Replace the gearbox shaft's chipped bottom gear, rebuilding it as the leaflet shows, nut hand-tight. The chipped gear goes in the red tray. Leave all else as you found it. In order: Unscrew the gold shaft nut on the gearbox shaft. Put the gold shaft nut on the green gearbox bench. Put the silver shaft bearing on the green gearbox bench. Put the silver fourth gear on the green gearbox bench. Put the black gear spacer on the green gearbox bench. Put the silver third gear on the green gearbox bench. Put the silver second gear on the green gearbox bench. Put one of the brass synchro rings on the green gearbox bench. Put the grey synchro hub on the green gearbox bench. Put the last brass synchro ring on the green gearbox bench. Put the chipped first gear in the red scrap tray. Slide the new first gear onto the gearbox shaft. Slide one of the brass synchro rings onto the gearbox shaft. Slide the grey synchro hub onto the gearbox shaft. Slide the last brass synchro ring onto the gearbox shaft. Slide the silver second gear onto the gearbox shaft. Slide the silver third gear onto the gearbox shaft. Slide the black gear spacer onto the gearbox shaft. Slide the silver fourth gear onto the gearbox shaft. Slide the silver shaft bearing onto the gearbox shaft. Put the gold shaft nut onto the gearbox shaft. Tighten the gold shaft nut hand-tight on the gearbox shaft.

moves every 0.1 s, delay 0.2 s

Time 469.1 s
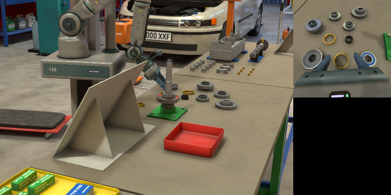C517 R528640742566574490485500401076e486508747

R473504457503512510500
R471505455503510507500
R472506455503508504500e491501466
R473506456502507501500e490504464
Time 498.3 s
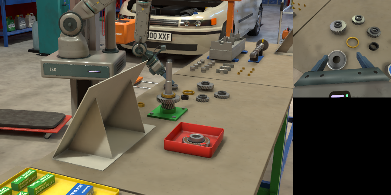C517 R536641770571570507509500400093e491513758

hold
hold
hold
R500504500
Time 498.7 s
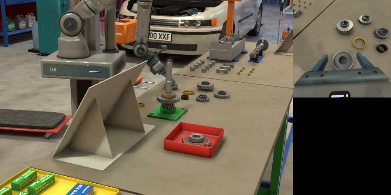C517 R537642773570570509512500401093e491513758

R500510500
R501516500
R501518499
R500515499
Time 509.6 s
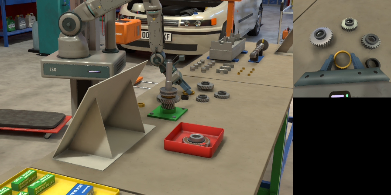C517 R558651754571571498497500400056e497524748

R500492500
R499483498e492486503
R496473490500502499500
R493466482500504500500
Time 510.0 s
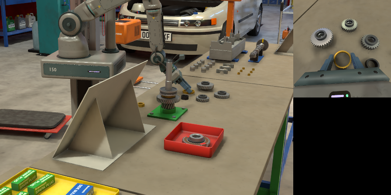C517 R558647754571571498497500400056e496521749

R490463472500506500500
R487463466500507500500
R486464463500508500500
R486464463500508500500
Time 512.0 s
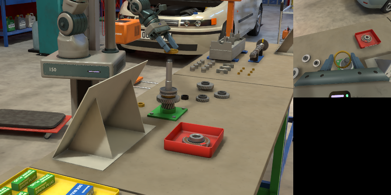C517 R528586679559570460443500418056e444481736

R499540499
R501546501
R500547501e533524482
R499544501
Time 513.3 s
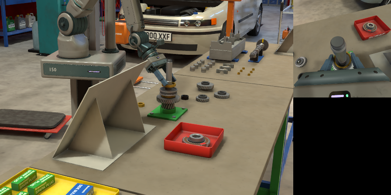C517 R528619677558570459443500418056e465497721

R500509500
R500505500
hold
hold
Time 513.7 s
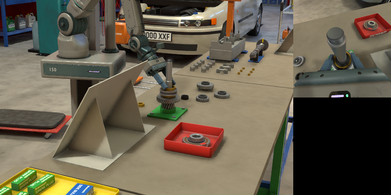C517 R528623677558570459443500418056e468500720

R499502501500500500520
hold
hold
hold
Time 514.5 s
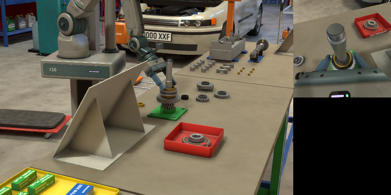C517 R526623679558570459443500418076e467499720

R478495533500497500503
R495499543500494500500
R513503546500492500504
R526506545500490501500
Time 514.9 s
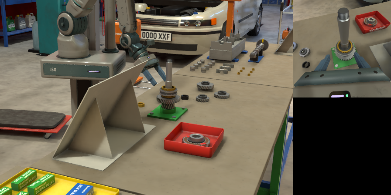C517 R518621693560570462446500416079e465495725

R532508542500490501503
R534509542500490500500
R534509542500490500503
R534508542501490500500e518510519
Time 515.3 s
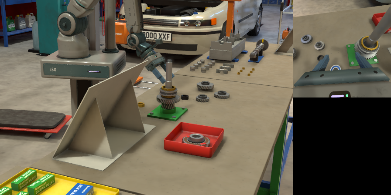C517 R530624709564570470458500409086e471497731

R533508542501490500503
R533508542500490500500
R533508541500490500504
R533508541500490500500
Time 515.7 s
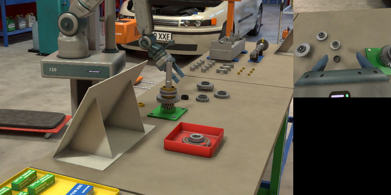C517 R547628730568571481473500404092e481503741

R533508542500490499503
R533508543500489499500
R533508542501490500503
R533508541501490500500
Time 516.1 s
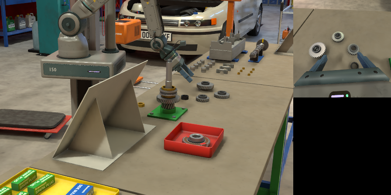C517 R560631745570570490486500401099e486507746

R532508540500490500503
R530508538500491500500
R524506532500493500500
R517504523500494500500
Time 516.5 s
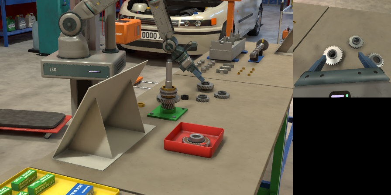C517 R576635765571571502503500400105e494517754

R510501513
hold
hold
R500500500
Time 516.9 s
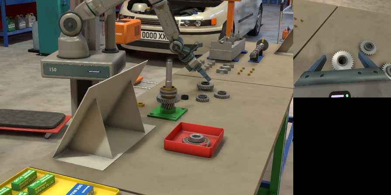C517 R581637772570571506508500400105e496520757

R500500500
R500503500
R500508500500499499500
R500516500
R500522500
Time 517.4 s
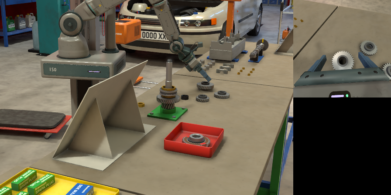C517 R581638772571571506508500400105e497521757

R500521500
R499515500
R499509500
hold
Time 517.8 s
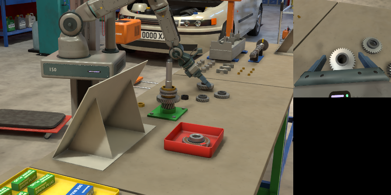C517 R581646772571570506509500400105e500528756

hold
hold
hold
R500500500501500500468
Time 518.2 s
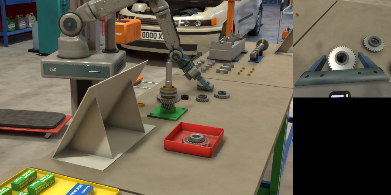C517 R581648772571570506509500400105e500529756

hold
R500500500500500500500
hold
R500495500
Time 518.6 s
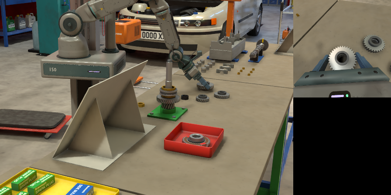C517 R581648772571570507509500400086e500529756

R500487499
R497474493500501500500
R490464482500503499500
R483460470500505499500
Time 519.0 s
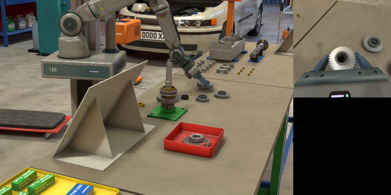C517 R581643771570571506508500400086e498525755

R479461462500507499500
R477464459500507500500
R477466458500507500500
R477465458500507499500
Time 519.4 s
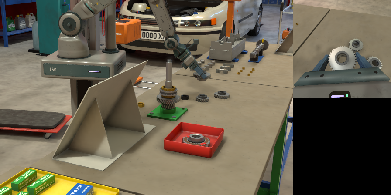C517 R572628756571571500499500400086e488510749

R477465458500507499500
R477465458500507499500
R477465458500508500500
R477465458499509500500
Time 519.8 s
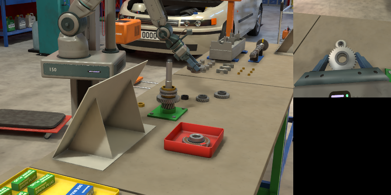C517 R563615740571571494490501400086e478500743

R477465458499509499500
R477465458500509499500
R477465457500509499500
R476466457500510499500
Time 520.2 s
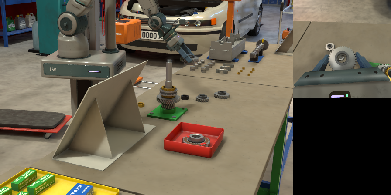C517 R552600720569571483476500403086e460487739

R476466457500511500500
R475471455500511500500
R474477453499512499500
R473486451499512499500
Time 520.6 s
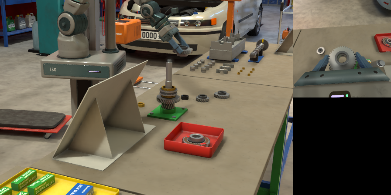C517 R541587701565571473461501408086e447481739

R474495453500512500500
R478500460500510500500
R484501472499507499500
R490499484499504499500
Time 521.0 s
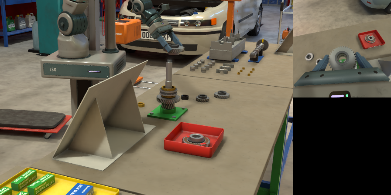C517 R530584682560571462446501416086e442480736

R495498494
hold
hold
hold
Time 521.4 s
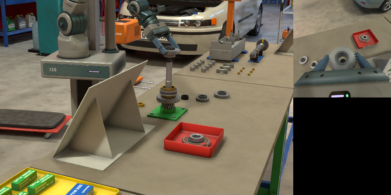C517 R527585677559570460443500418086e442480735

hold
R499505501
R499513501
R499524501
R499531501
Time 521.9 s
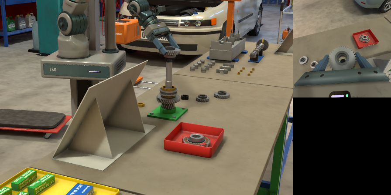C517 R528587678559570460443500418086e444482733

R498536501
R499538501e527518484
R498538501500501500500e528520485
R499536502e525521484
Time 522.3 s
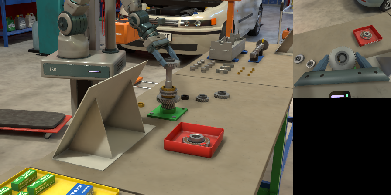C517 R528602677559570460443500418086e454488725

R498528501e518518487
R499521502
R499514502
R498509502
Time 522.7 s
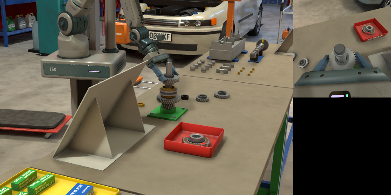C517 R528617677559570459443500418086e463496719

R499505502
hold
hold
R499502501501499501520
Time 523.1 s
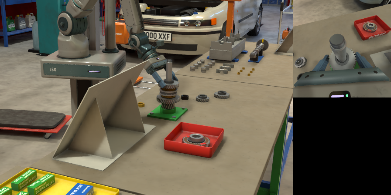C517 R528620677559569459443500418086e464498718

hold
hold
hold
R496498502
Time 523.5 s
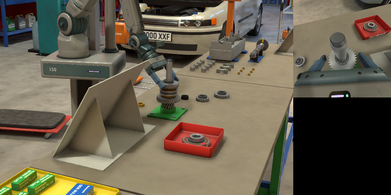C517 R528621678559570460443500418106e464498718

R490495506
R481490514
R472485521
R473484531500499500500
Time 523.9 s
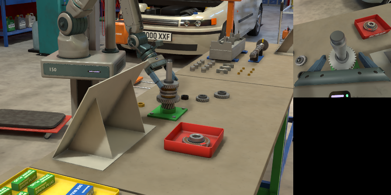C517 R525619680559570460443500418106e462495720

R485486541500496500500
R507492544500493500497
R529500539500491500500
R542506534500491500500
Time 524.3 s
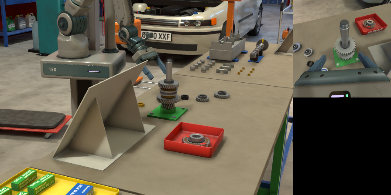C517 R517613695560570462447500415105e457488729

R546509531500491500500
R547509531500491500497
R547509531500491500500
R547509531500491500500
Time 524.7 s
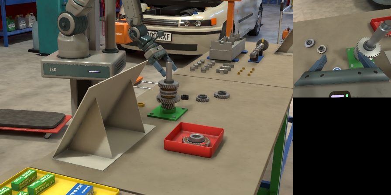C517 R535616709565570470458500409100e467494733

R546508531500491500500
R546508531501491500497
R546508530501491500500
R546509530500491500500
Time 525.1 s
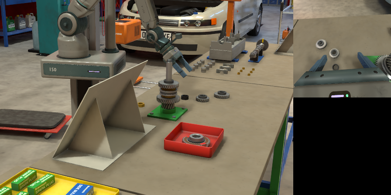C517 R555620722568570479471500404097e478501737

R546509530500490499500
R545512529500491499497
R545517524500493500500
R542524518500495500500
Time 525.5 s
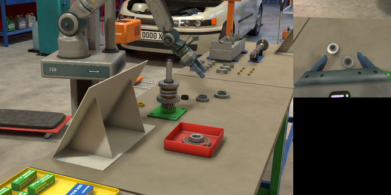C517 R576624735570570489485500401094e488511741

R536531510500496500500
R527531503
R517524499
R509514499
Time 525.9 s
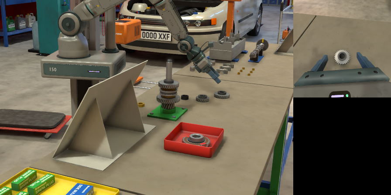C517 R593635742570571494492500400094e498527744

R503506499
R500501499
hold
hold
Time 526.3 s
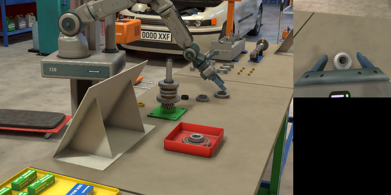C517 R597641742571571494492500400094e500531744

hold
R500505500
R500511500
R501518500
R501521500
